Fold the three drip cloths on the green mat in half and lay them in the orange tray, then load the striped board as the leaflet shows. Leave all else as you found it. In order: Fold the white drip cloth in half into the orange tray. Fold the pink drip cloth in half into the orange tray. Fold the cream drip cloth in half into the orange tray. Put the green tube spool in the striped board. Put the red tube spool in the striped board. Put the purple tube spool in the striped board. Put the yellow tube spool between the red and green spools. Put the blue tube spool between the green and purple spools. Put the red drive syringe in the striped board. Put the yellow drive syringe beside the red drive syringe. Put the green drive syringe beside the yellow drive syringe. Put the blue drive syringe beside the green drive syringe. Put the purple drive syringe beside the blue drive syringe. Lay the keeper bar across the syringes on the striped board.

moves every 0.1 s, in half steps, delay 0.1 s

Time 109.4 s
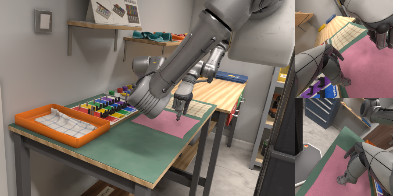C517 R554597506500600500450500414047t512508633i516594636m507547580r489543571e614513592 L521597526500600500449500414047t512492634i516406635m507453580r489457571e511553419

hold
hold
R500498498
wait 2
R500498496
R498498496 L498500496
hold
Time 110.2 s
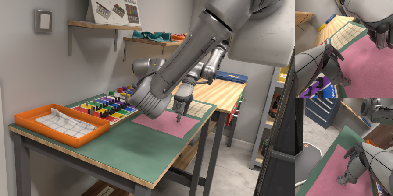C517 R554598507500600500450500414047t512508633i516594636m507547580r489543571e614513592 L521598526500600500449501414047t512492634i516406635m507453580r489457571e511553419

R498500498
L500498498
hold
R500500496 L500500498
R500508496500502500500 L500508498
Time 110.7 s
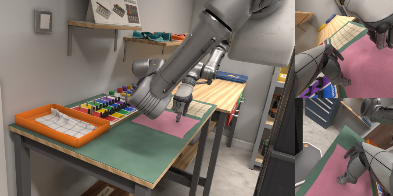C517 R553598507500600500450500414047t512508633i516594636m507547580r489543571e614514592 L521598526500600500449501414047t512492634i516406635m507453580r489457571e511553419

R502516496 L502516498
R502522498 L502522496
R500522496 L502522496500502500500
R500520496 L502518498
R500514498 L500512498
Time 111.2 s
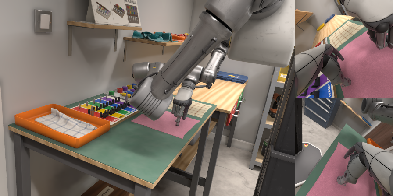C517 R553603506500600500449500414047t512508633i516594636m507547580r489543571e614516591 L521603526500600500449500414047t512492634i516406635m507453580r489457571e512554419

hold
hold
hold
R502500496 L502500498
R500504498
R500504498 L502500498
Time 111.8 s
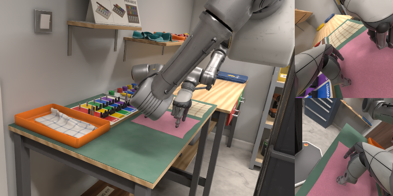C517 R554605506500600500449500414047t512508633i516594636m507547580r489543571e614518590 L521605526500600500449501414047t512492634i516406635m507453580r489457571e513554419

R500504498 L500500498
R502504496 L500502498
R502506496
R502506498
Ri500501500 L500500496
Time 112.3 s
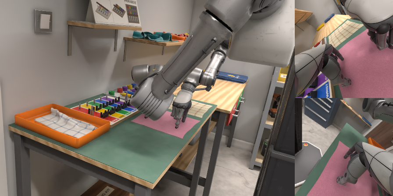C517 R553606506500600499449499414047t512507633i516594635m507547580r489543571e614518590 L521605526500600500449500414047t512492634i516406635m507453580r489457571e513554419

Rt500500501 L500502496
R500504498
hold
Ri500502500
L500500498
Rt500499500
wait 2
R502504498i500503500 Lt500501499
L500502498
Rt500499499 Li500499500
Rt500500499i500498500 L500502498t500498500i500504500
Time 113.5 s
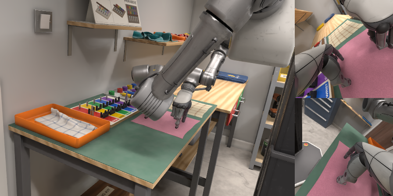C517 R553605506500600500449500414047t512508634i516594635m507547580r489543571e614518590 L521606526500600501449501414048t511493633i516406635m507453580r489457571e513554419

Rt500503500i500496500 Lt501494501i500506500
Rt501505500i500495500
Ri500495500 Li500506500
Ri500495500 Lt501496500i500506500
hold
Ri501495500 Li500506500
Rt501505500
R500504498i501495500 Lt500496500
Ri500494500 Li500505500
Rt500500501 Li500505500
Li500505500
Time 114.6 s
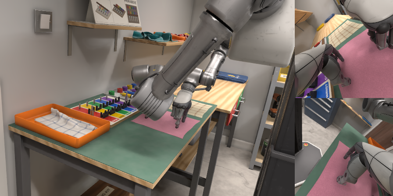C517 R553606506500600500449500414044t512509633i516591635m507547580r489543571e614518590 L521605526500600501449501414043t512491634i516411635m507453580r489457571e513554419

hold
Rt500498500i501495500 Lt500501500i501505500
Ri500495500
Rt499497499
Ri500495500 Lt500501500
Rt500498500 Li500505500
Ri501495500 L500502496500500500500
Lt500492500i501509499m500500499r500500499
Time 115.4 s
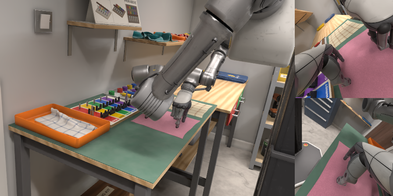C517 R553606506500600499449499414044t511507634i516586635m507547580r489543571e614518590 L521605526501600501449501414043t512491634i516413635m507453580r489457571e513554419

L498504496t501480498i502520497m500500497r500500497
Ri500495500 Lt502469496i503529494m500500496
Lt502468495i503524494r500500497
R504506502i500495500 L504502500t502473494i502517495m500500497r500500497
Lt501483495i502511497m500500497r500500497
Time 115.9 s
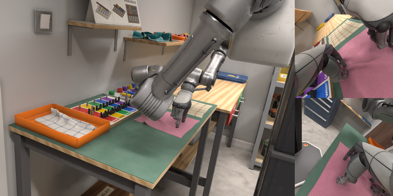C517 R553605506500600499449499414044t511506634i516585636m507547580r489543571e614518590 L520606526500600500449500414000t517463631i519443629m507453576r489457568e513554419

Lt499488497i501510498m500500497r500500497
Ri501494500 L500500498t500487496i502511497m500500497r500499497
R502504500 L500502498t500486495i501512495m500500497r500499497
Lt501485495i502512495m500500497r500499497
L500504498t500485494m500500497
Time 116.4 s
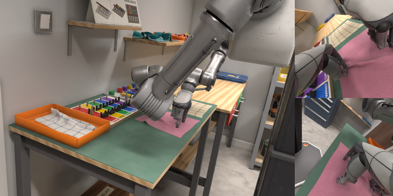C517 R553605506500600499449499414043t511507634i516585636m507547580r489543571e614518590 L521606526501600501449501414000t517460631i519446630m507453571r489456563e513554419

R502506500 Lt500486495m500499497r500499498
Ri500494500 Lt500486495i502514493
L498502498t500486495i502515493m500499499r500498499
R504506502i501493500 Lt500486494i502516492
Lt500485494
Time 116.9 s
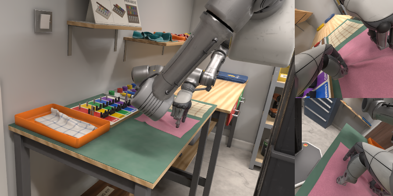C517 R553605506499600499449499414043t511506634i516583636m507547580r489543571e614518590 L521606526501600501449501414000t518456630i521447631m507452568r489454560e513554419

Ri501492499 Lt500487495i499514494
Lt500487495
R502504502 L500502498t500486495
Lt501484494i500516492
R502506500i500494500 Lt501484493
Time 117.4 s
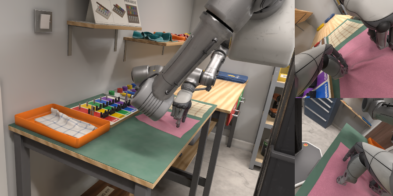C517 R553605506500600499449499414040t511507634i516580636m507547580r489543571e614518590 L521606526501600501449501414000t518456631i522447632m507452568r489453560e513554419

Lt501484493i501517491
Lt501483493i504518491
Ri500493500 Lt501482493
Lt501482493i504519491
R502504502i500492499 Lt501481492
Ri501490499 L498502496t501481492i504520490
R502506502 Lt502480492
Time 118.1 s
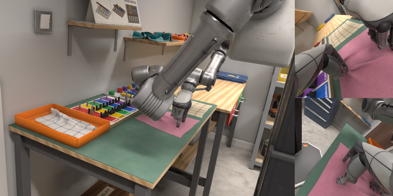C517 R553605506499600499449499414040t511506634i516577636m507547580r489543571e614518590 L521606526501600501449501414000t518457632i519447633m507452568r489453560e513554419

Lt502480492
Ri501490499 L498504496t502479492i504520490
Lt502479491i504521489
R504506502i501490499 Lt502479491
Ri501488499 L498504498t502479491i504522489
Lt502479491
Ri502486498 Lt502478491
Ri502485498 Lt502478490i504522488
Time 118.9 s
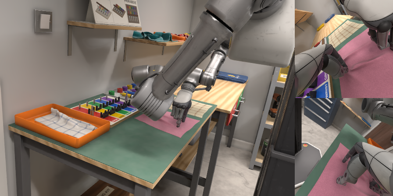C517 R553605506499600499449498414039t511506634i515574638m507547580r489543571e614518590 L521606526501600501449501414000t517457632i519448634m507452568r489453560e513554419

Ri502485498 Lt502477490
R504506502i502487498 Lt502477490
Ri502485498 L498502496t502477490
Ri502487498 Lt502477490
Ri502490498 Lt502477490
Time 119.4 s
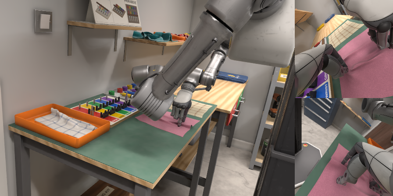C517 R553605506499600499449499414033t511506634i517563637m507547580r489543571e614518590 L521606526501600501449501414000t517457632i519448634m507452568r489453560e513554419

Ri502489497 Lt502477490
Rt501513500i502487496m500500499r500500499 Lt502477490
Rt502525498i504478491m500500496r500500497 Lt502477490
Rt502533495i505474486 Lt502477490
Rt503534494i504480488m500500497r500500497 Lt502477490
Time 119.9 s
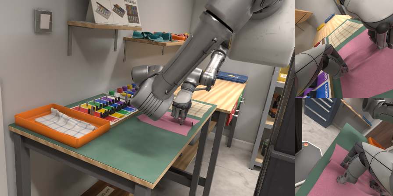C517 R553606507500600500449500414019t512511634i520545632m507547579r489543570e614518590 L521606526501600501449501414000t517457632i519448634m507452568r489453560e513554419

Rt502525494i502491494m500500497r500500497 Lt502477490
Rt502524494m500500497r500500497 Lt502477490
Rt502524494m500500497r500500497 Lt502477490
Rt502524494m500500497r500501497 Lt502477490
Rt502524494m500500497r500501497 Lt502477490
